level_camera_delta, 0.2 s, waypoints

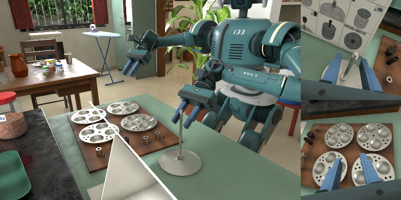R -107 266 973, -51 66 -55, -72 2 69, 35. L 86 320 600, -58 61 -54, -69 0 73, 35. Base. Camera 1270, -1 38 93, 100 3 0

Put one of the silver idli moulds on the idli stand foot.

R500500500 L508490509 B500500500
